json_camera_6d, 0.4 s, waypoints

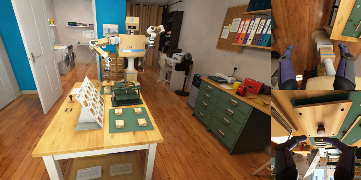R -362 -152 1667, -5 100 -8, 100 5 2, 44, tips 0 -33 135, 0 27 130. L 193 -446 1674, -4 91 42, -94 11 -33, 126, tips 0 75 146, 0 -74 147. Base. Camera 1464, 5 -91 -41
{"right": {"position": [-0.362, -0.152, 1.667], "rotation": [-0.024, 0.084, 0.996, 0.999, 0.051, 0.020], "gripper": 0.044, "thumb": [0.000, -0.033, 0.135], "index": [0.000, 0.027, 0.130]}, "left": {"position": [0.193, -0.446, 1.674], "rotation": [0.343, 0.406, -0.847, -0.938, 0.105, -0.329], "gripper": 0.126, "thumb": [0.000, 0.075, 0.146], "index": [0.000, -0.074, 0.147]}, "base": [0.000, 0.000, 0.000]}

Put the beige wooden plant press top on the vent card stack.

{"right": {"position": [-0.345, -0.139, 1.674], "rotation": [-0.144, 0.088, 0.986, 0.989, -0.020, 0.146], "gripper": 0.040, "thumb": [0.000, -0.031, 0.132], "index": [0.000, 0.024, 0.129]}, "left": {"position": [0.193, -0.446, 1.674], "rotation": [0.343, 0.406, -0.847, -0.938, 0.106, -0.329], "gripper": 0.126, "thumb": [0.000, 0.075, 0.146], "index": [0.000, -0.074, 0.147]}, "base": [0.000, 0.000, 0.000]}
